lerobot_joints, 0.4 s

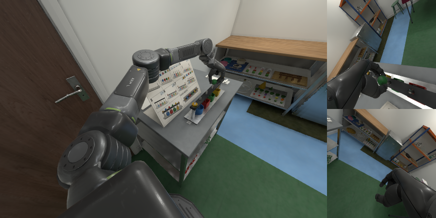R joints 141 71 -104 103 -89 82 -148, 474 -371 323, 0 0 -100, 100 0 0, 12, tips 14 28 125, 15 66 126, 6 43 74, -10 41 66, -22 39 60. L joints 107 41 -106 50 118 -55 -36, 684 332 155, 5 7 -100, -79 61 0, 20, tips 15 -31 124, 23 -65 125, 6 -66 125, -10 -43 55, -22 -42 51. Torso joints 230. Base. Head 50 41. Camera 97 64 520, 42 58 -70, 76 -64 -8
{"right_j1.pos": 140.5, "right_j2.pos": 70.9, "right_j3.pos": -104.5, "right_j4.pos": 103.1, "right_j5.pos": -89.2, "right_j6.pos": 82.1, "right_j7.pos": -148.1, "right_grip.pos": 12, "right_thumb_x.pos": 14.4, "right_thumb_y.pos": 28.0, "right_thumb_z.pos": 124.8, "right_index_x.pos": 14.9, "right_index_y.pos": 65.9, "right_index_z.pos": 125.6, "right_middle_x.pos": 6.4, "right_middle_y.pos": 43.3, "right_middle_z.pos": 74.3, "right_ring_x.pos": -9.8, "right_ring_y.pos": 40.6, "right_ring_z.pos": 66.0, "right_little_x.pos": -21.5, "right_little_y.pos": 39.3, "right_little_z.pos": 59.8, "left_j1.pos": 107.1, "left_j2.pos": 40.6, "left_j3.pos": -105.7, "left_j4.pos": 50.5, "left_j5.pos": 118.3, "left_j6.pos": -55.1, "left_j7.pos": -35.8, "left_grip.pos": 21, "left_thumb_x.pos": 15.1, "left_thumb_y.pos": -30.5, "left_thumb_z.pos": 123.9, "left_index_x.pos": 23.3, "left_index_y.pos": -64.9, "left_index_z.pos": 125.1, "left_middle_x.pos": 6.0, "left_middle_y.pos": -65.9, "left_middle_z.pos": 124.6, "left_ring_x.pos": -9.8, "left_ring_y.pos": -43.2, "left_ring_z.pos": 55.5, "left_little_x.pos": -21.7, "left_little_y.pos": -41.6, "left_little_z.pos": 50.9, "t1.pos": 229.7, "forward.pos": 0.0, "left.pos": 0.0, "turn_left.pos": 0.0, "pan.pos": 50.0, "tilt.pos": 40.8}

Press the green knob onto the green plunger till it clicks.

{"right_j1.pos": 140.5, "right_j2.pos": 70.9, "right_j3.pos": -104.5, "right_j4.pos": 103.1, "right_j5.pos": -89.2, "right_j6.pos": 82.1, "right_j7.pos": -148.1, "right_grip.pos": 12, "right_thumb_x.pos": 14.5, "right_thumb_y.pos": 27.9, "right_thumb_z.pos": 124.8, "right_index_x.pos": 14.8, "right_index_y.pos": 65.7, "right_index_z.pos": 125.6, "right_middle_x.pos": 6.3, "right_middle_y.pos": 43.3, "right_middle_z.pos": 74.1, "right_ring_x.pos": -9.9, "right_ring_y.pos": 40.6, "right_ring_z.pos": 66.0, "right_little_x.pos": -21.0, "right_little_y.pos": 39.1, "right_little_z.pos": 59.1, "left_j1.pos": 106.1, "left_j2.pos": 40.7, "left_j3.pos": -104.8, "left_j4.pos": 49.8, "left_j5.pos": 119.1, "left_j6.pos": -55.0, "left_j7.pos": -36.7, "left_grip.pos": 5, "left_thumb_x.pos": 16.2, "left_thumb_y.pos": -48.6, "left_thumb_z.pos": 117.9, "left_index_x.pos": 22.0, "left_index_y.pos": -56.0, "left_index_z.pos": 122.6, "left_middle_x.pos": 5.6, "left_middle_y.pos": -56.7, "left_middle_z.pos": 121.4, "left_ring_x.pos": -9.9, "left_ring_y.pos": -43.4, "left_ring_z.pos": 55.1, "left_little_x.pos": -21.0, "left_little_y.pos": -40.8, "left_little_z.pos": 51.8, "t1.pos": 229.7, "forward.pos": 0.0, "left.pos": 0.0, "turn_left.pos": 0.0, "pan.pos": 49.9, "tilt.pos": 40.8}
